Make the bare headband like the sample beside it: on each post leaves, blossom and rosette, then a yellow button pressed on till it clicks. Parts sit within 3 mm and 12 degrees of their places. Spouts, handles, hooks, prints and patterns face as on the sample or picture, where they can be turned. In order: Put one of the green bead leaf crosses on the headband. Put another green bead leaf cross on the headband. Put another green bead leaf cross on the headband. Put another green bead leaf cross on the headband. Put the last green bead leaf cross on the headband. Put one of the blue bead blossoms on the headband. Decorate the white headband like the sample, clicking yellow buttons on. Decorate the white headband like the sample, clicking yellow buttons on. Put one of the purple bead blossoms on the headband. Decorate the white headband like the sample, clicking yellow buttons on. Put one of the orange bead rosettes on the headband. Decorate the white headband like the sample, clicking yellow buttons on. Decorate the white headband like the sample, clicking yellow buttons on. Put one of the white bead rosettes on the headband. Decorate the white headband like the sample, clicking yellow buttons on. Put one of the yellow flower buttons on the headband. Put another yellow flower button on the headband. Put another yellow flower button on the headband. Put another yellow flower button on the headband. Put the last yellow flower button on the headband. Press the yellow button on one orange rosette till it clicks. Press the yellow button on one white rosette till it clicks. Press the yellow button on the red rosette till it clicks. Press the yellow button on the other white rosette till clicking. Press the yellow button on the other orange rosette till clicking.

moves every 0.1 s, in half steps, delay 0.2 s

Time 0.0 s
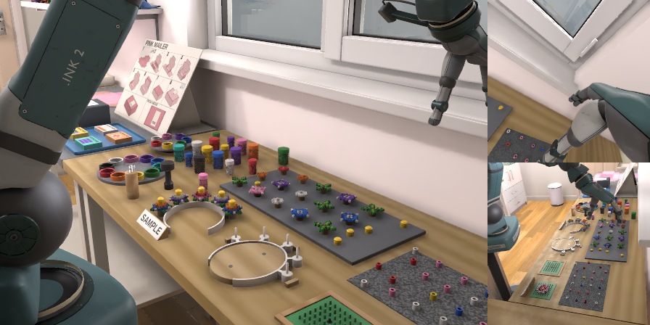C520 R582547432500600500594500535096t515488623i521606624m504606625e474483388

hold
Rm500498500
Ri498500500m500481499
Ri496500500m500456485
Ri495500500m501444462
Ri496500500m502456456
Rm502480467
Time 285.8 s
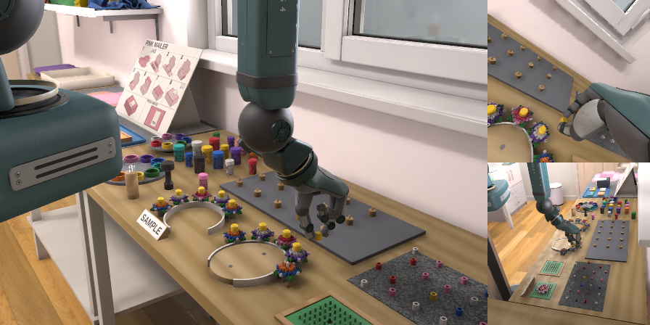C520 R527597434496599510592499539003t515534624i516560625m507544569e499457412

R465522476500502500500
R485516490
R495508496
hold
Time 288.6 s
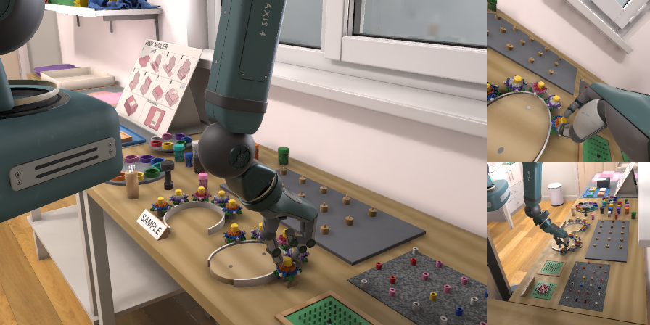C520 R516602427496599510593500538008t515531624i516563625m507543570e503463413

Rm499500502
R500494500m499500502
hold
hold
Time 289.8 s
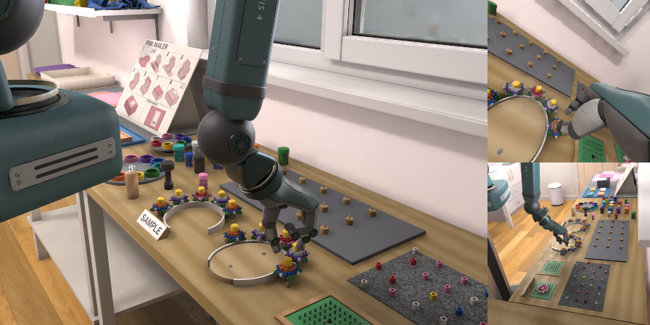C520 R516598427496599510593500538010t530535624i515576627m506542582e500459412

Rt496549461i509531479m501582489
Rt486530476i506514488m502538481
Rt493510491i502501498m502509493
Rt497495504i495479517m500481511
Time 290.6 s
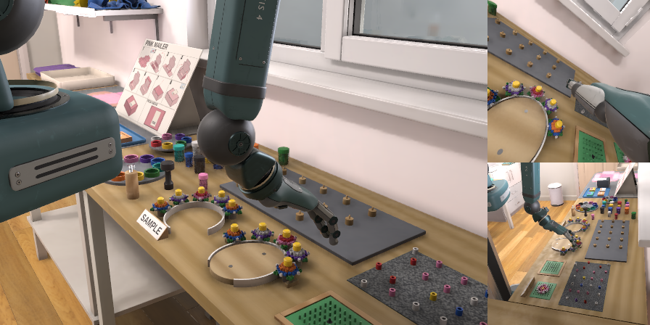C520 R516598427496599510593500538001t555591584i518608623m503605625e500459412

Rt479475494m501491477
Rt489488496
Ri501496499m500500495
R500502500t498498499i500498500
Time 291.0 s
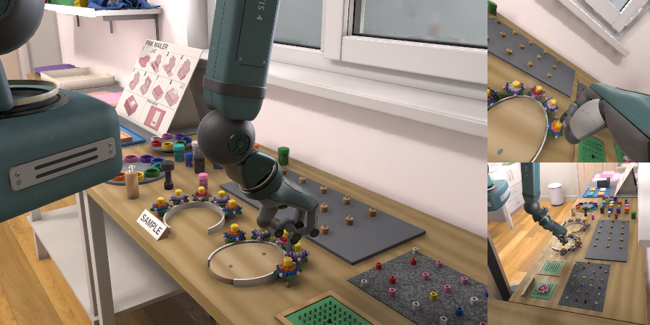C520 R516598427496599510593500538000t526548583i517552626m506544579e500459412

R501504498497496500500t498498499i500498499
R503506500494492498500
R503506500494492498500
R500508500496494499500
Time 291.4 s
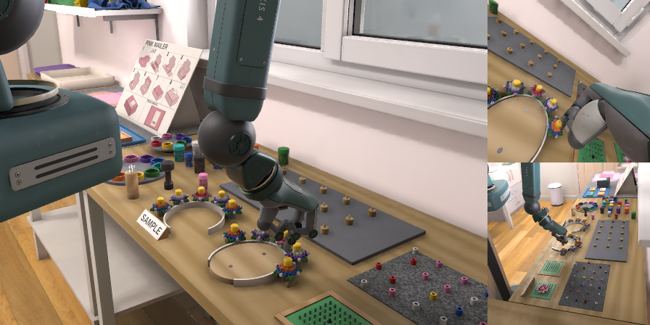C520 R516599427496600508592500539000t522545581i517548624m506544575e501459412

R500510500496494499500
R500510500
R500512500498498499500i500502501
R500512500
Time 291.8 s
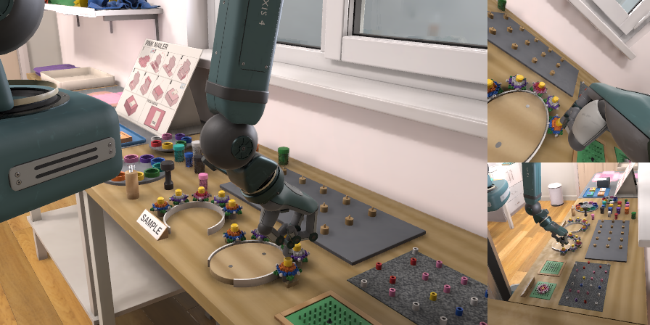C520 R516601426497600505590501544000t522544581i518546624m506544575e501460412

R500512500
R498512499
Ri499504501
hold
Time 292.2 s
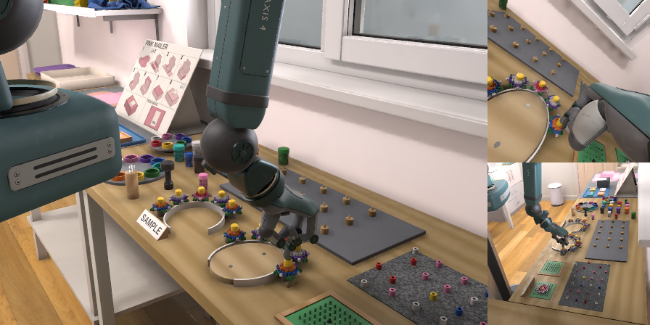C520 R517602426498600505590500544000t522544581i518545624m506544575e502462413

R498512499
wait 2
R498508499
R498506499i499506502
R498502499
R498500499i499507502
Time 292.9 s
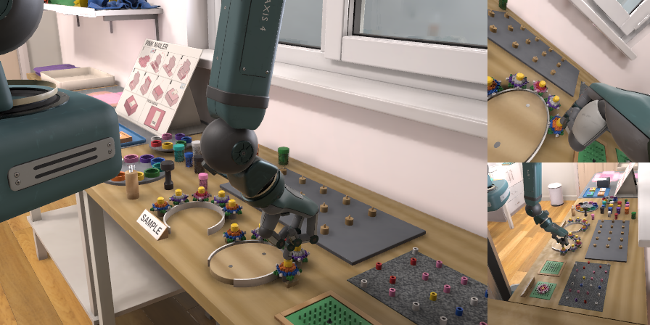C520 R517602427498600505590500544000t522544581i518545623m506544575e502462413

R500498500i499507502
R500494500i499507502
R503486505500498500500
R506480515500496500500i500501500
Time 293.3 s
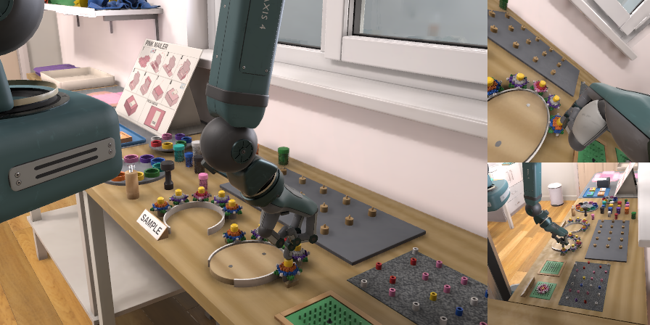C520 R516601426497600505590500544000t522544581i517547624m506544575e502461413

R515484539500492500500i500499500
R522492555500490500500i500499500
R522500555500490500500
R515504541
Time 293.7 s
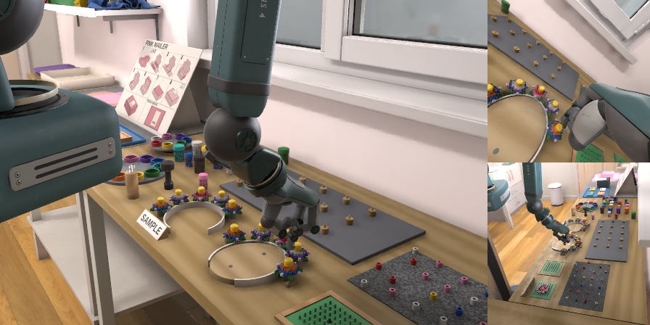C520 R518598430497600505589500546000t522544581i517548624m506544575e499458413

R508504522500496500500
hold
hold
hold
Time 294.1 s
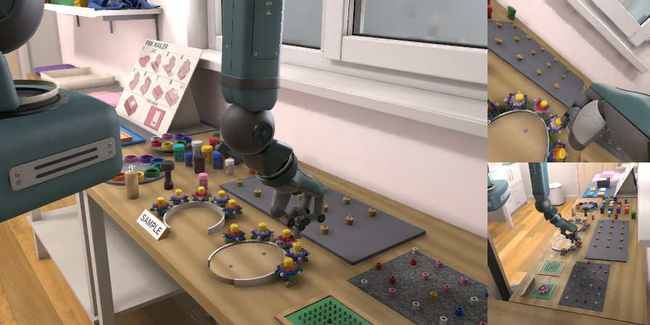C520 R521599438497600504586501551000t522544581i517548625m506544575e497458416

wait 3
R500508500
R502518501
R502518501
R500514500
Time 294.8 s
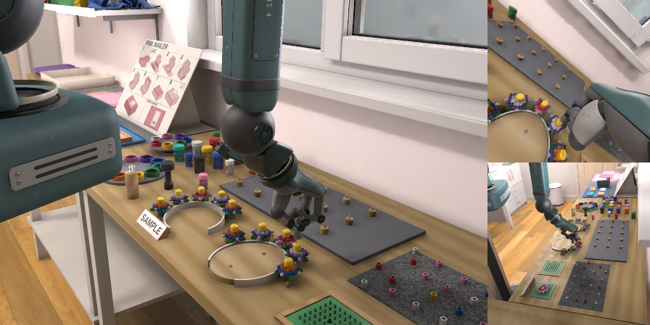C520 R521600439497600504586500551000t522544581i517548625m506544575e497459417

R498512499i500501500
R498514499
hold
Ri500502501
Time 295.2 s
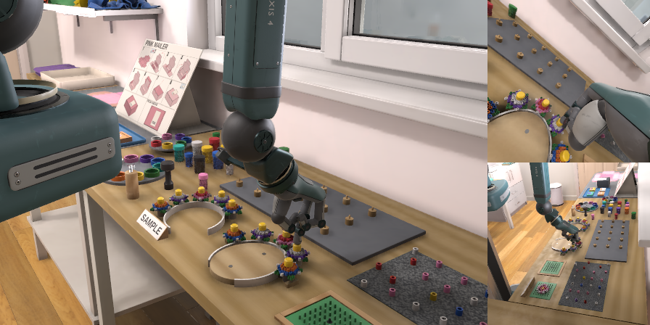C520 R522602439498600505586500551000t522544581i518546624m506544575e499461417

Ri499504501
Ri499503501
Ri499503501
R497508497i499504501
R497506497
R497504497i499504501
R497500497i499505502
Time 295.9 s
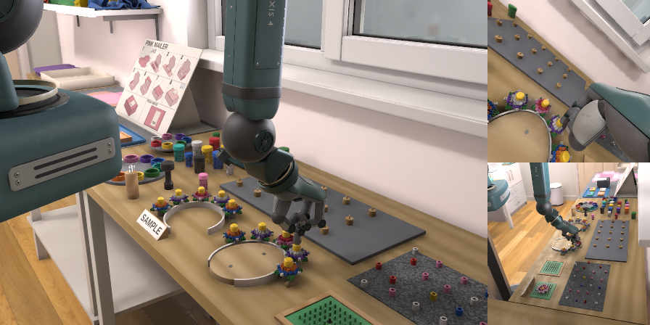C520 R522602439498600505586500551000t521544581i518546624m506544575e499461417

R498498499
R500494500i499505502
R499488504
R495480512500498500500i500501500
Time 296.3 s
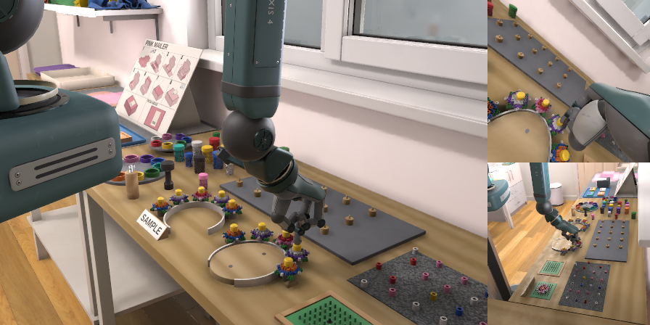C520 R521601439497600504586500551000t521544581i517548625m506544575e498461417

R489482535500490500500i500498499
R483492557500486500500
R483502557500486500500i500497499
R488504542500490500500i501497499
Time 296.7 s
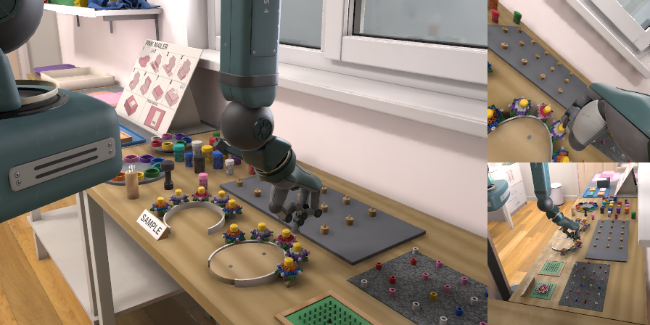C520 R520598443497600504584500555000t522544581i517549625m506544575e496458418

R493504520
Ri500499500
Ri500499500
R499500502i499500500
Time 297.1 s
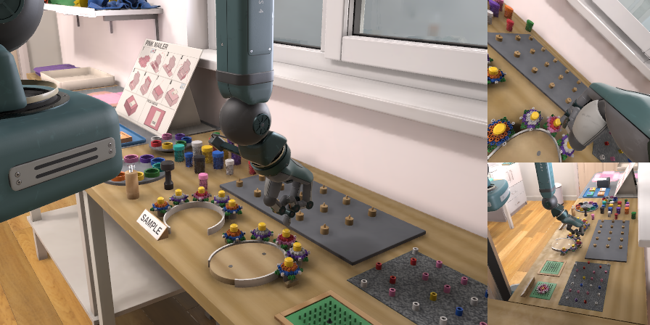C520 R518599450497600504580500560000t522544581i518546624m506544575e493458423

Ri500501500
hold
hold
hold
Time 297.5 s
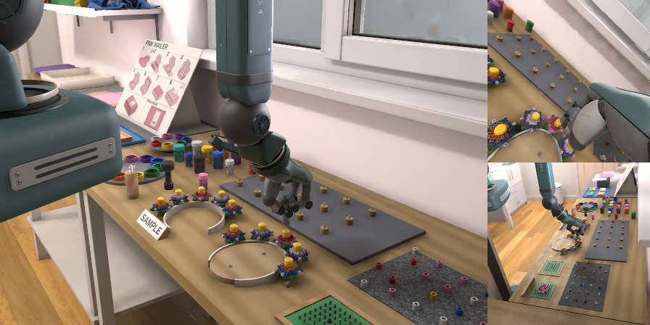C520 R518599451496600504580500560000t521544581i518546624m506544575e492459423

R500508500
R499516502
R500518503
R500514500
R498510499
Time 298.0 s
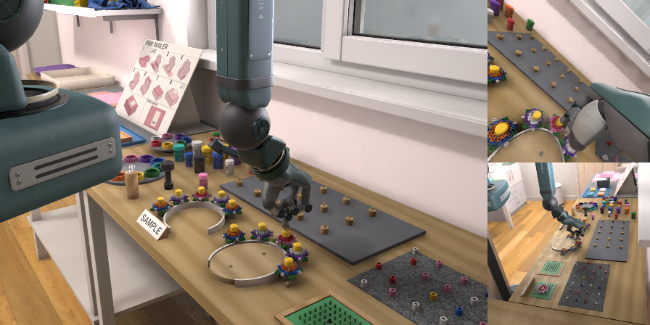C520 R518601451496600504580500560000t521544581i518545624m506544575e493460423

R500512497i499502501
R500512497i499501500
Ri499502501
Ri499505502
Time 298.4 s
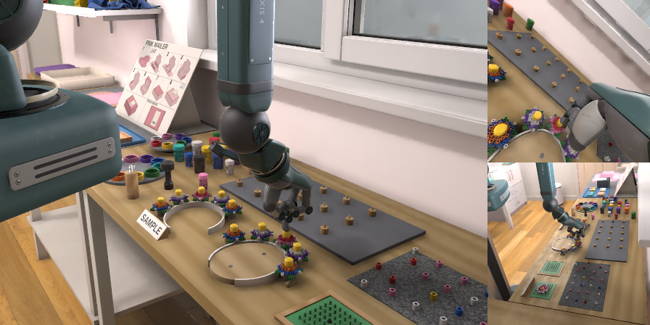C520 R518602451497600505580500560000t521544581i518544623m506544575e494462424

hold
Ri499506502
R498508496
R498506496
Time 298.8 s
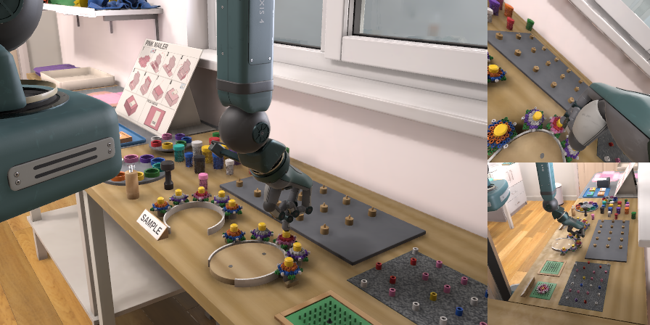C520 R518602451497600505580500560000t522544581i518545624m506544575e494462424

R500504497i499506502
R500502497
R500498497i499506502
R500496500500498500500
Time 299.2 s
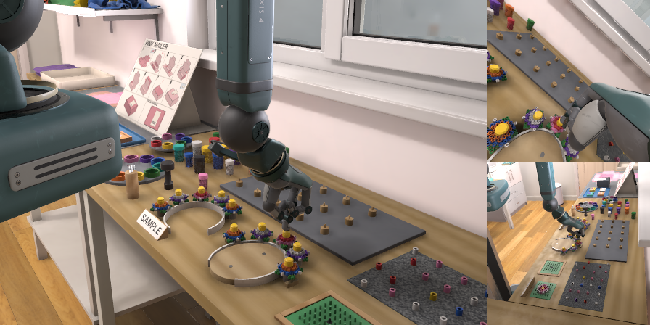C520 R518601451497600505580500560000t521544581i517547624m506544575e493461424

R496488502i499504501
R488480505500496500500i500498499
R469482518500490500500i501496499
R450492531500484500500
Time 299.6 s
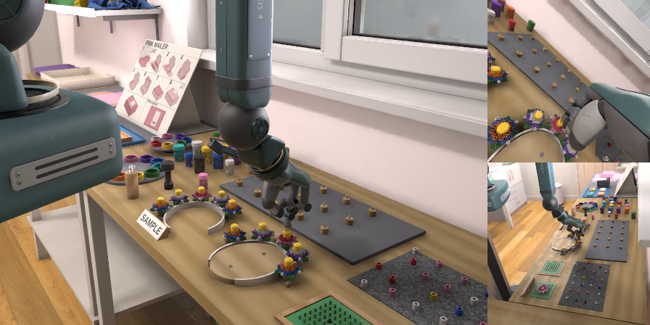C520 R517600451497600504580500560000t522544581i517552626m506544575e493460424

R450502531500486500500
R464504524500490500500
R481504513
R493502505500498500500
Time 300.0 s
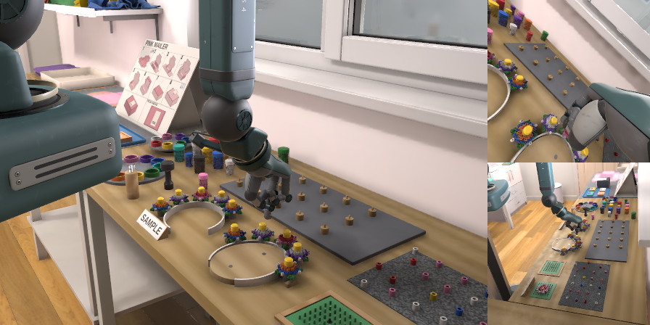C520 R509598456497600504574500567000t522544581i517548625m506544575e488458427

hold
R499500502
hold
hold
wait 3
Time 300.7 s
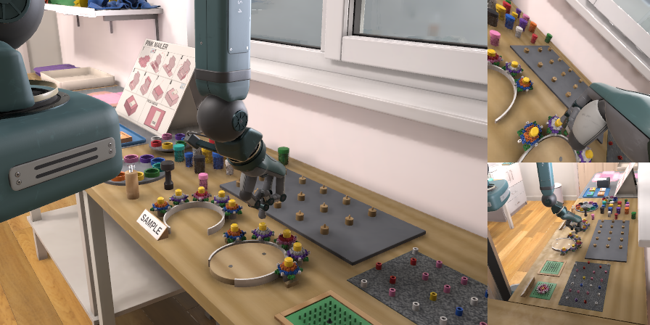C520 R507599457496600504573500569000t522544581i518548625m506544575e487458429

R502508501
R502516501
R502518501
R500514500
R500512497
R498514496
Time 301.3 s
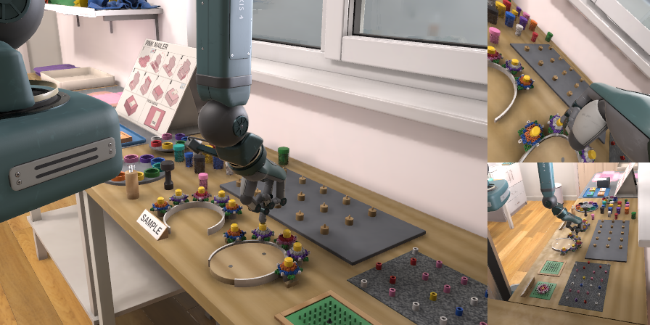C520 R507601458497600504573500569000t522544581i518548625m506544575e488461430

Ri499501500
hold
hold
hold
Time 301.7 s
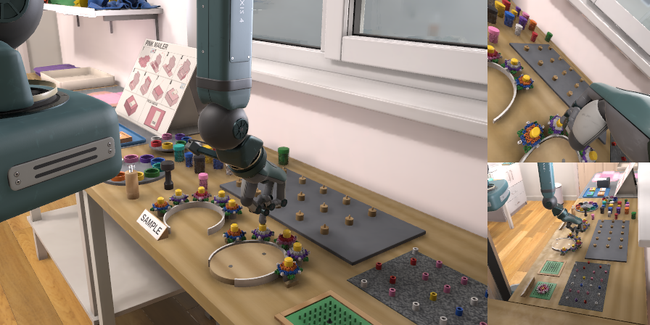C520 R508602458497600505573499569000t522544581i518546624m506544575e488462430

R498508496i499503501
R498506496
R498502496i499503501
R498500496i499504501
R500498497
R498496499
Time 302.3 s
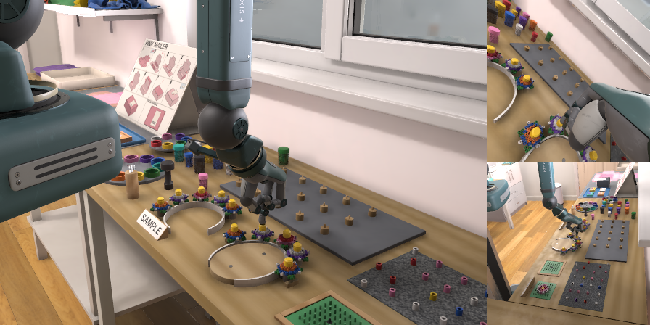C520 R507602458497600504573499569000t521544581i517547624m506544575e488461430

R493486499
R483480499500498500500i500502501
R461484496500492500500
R441492495500488500500i500501500
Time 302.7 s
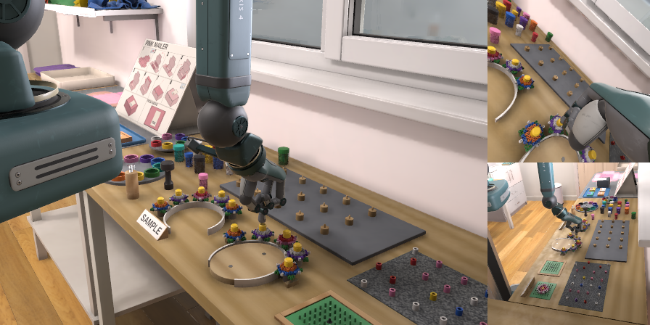C520 R507600458496600504573500569000t521544581i517547624m506544575e487460429

R441500495500488500500
R456504497500492500500
R477506499i500499500
R492502501i500498499
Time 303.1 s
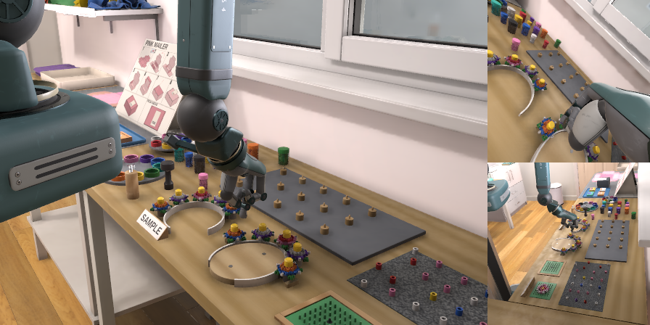C520 R497598457497600504568500573000t522544581i517548624m506544575e483458431

Ri500499500
hold
Ri500502501
hold
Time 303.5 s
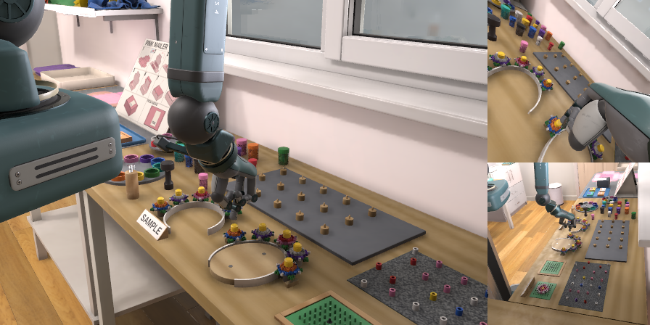C520 R494599456496600504567500574000t522544581i517546624m506544575e482458433

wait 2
R501510498
R503518500
R503518500
R503512500
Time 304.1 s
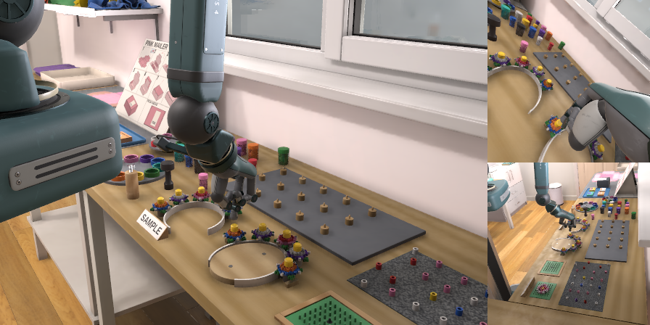C520 R494599456496600504567500574000t522544581i517548625m506544575e482459433

R500512497
R500514497
Ri499501500
R498512496
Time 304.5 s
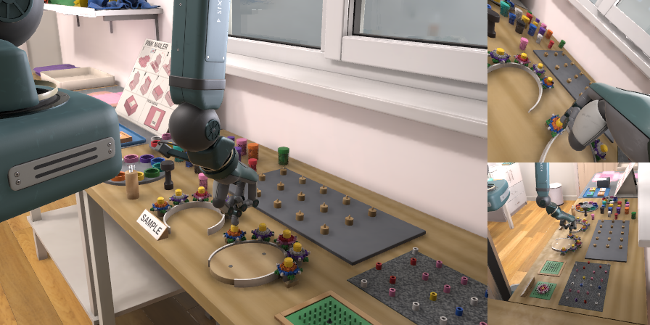C520 R495602457497600504567499574000t522544581i518546624m506544575e483461434

Ri499503501
hold
hold
R498510496
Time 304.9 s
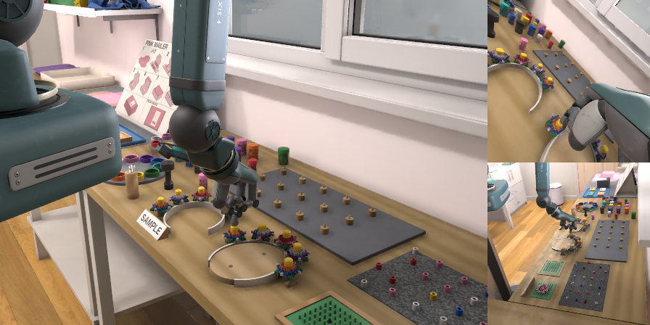C520 R495602457497600505567499574000t522544581i518546624m506544575e483462434

R498506496i499504501
R498504496
R500502497i499504501
R501498498
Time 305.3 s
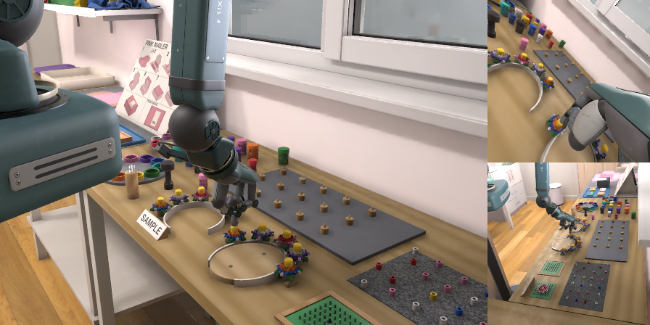C520 R495602456496600504567499574000t522544581i517547624m506544575e483461434

R501494498i499505501
R500484500
R501470496i500502501
R507452480502506501500
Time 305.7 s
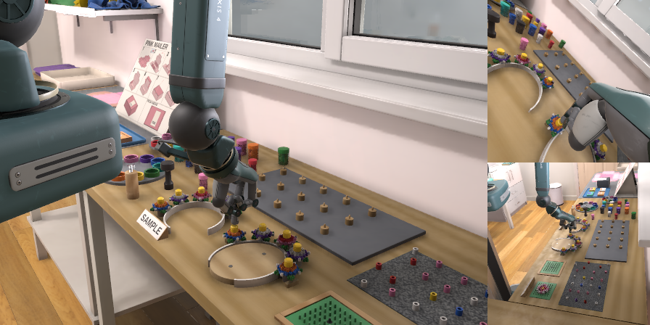C520 R495601456496600504567500574000t521544581i517547624m506544575e483461434

R514440459502514501500i500501500
R522440437503522503500i500499500
R528448424502528504500
R530458421503532505500
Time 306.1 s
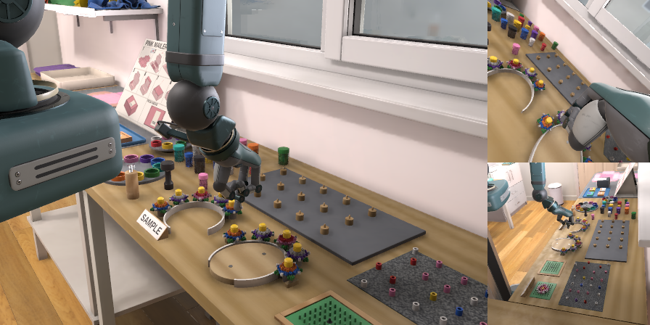C520 R496591451496600505571499570000t522544581i517548625m506544575e481452428

R525472443503524503500
hold
R504500493
hold
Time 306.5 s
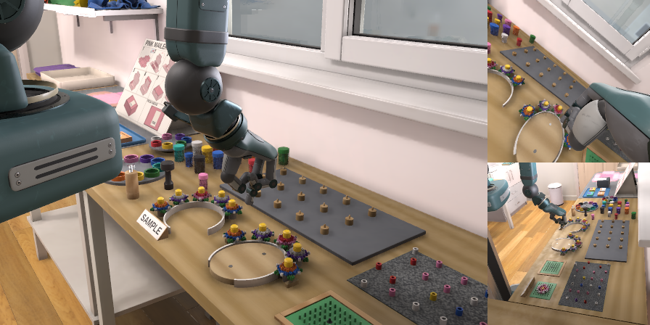C520 R501583438495599508583500556000t522544581i517548625m506544575e483443416

hold
hold
R502500501
Rt499500502i500503501
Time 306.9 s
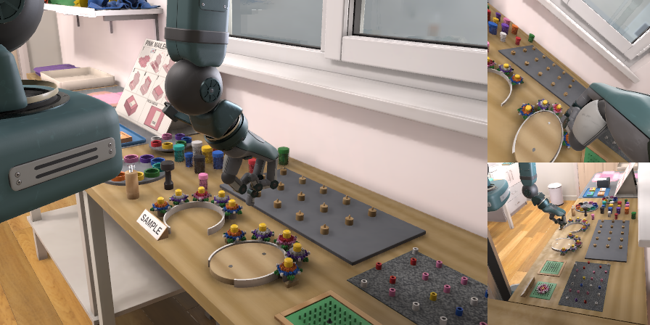C520 R501583438495600508583500556000t522544581i517548625m506544575e483443415

Rt499498517i499517504m500501511
Rt496481538i500538504m498513533
Rt495458541i502548500m498543548
Rt495447527i504537498m498558539
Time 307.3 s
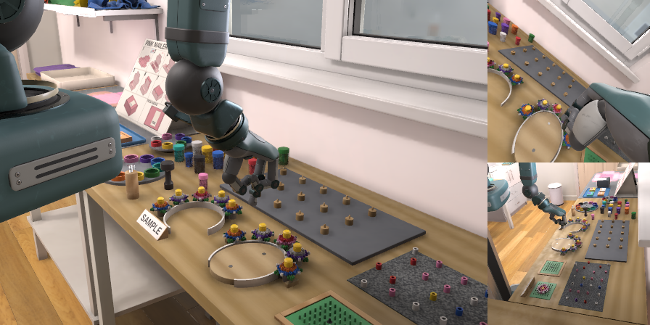C520 R501583438495600508583500556000t521544590i517557627m506543580e483443415

Rt498461508i504525495m500545519
Rt499478499m501525502
Rm500512499
hold
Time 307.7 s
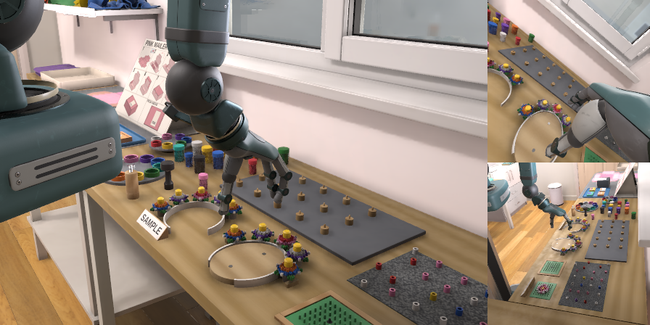C520 R501583438495600508583500556091t516494624i520601625m504597626e483443415

hold
Rt500499500
hold
hold
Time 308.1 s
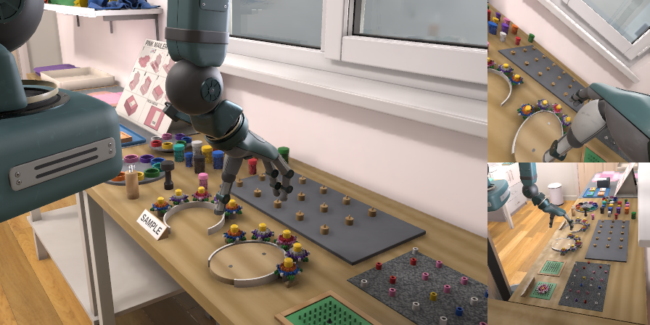C520 R501583438495600508583500556096t515488623i521606624m504606625e483443415

hold
hold
hold
hold
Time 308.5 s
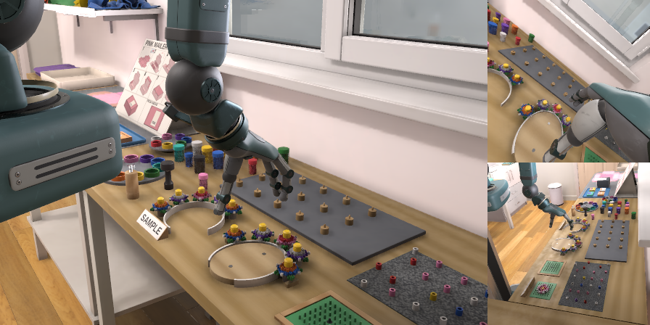C520 R501583438495600508583500556096t515488623i521606624m504606625e483443415

hold
hold
hold
hold
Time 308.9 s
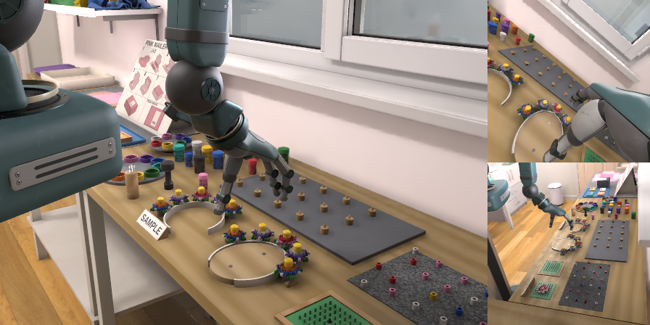C520 R501583438495600508583500556096t515488623i521606624m504606625e483443415

done
